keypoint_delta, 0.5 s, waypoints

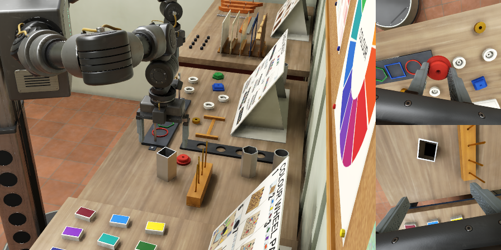R -56 677 1032, 0 100 0, 98 0 -20, 110. L -51 709 1629, 1 100 0, 64 0 77, 35. Base. Camera 860, 1 52 85, 100 -2 0

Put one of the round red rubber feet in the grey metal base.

R500500500 L516480405481500468517499532 B500500500
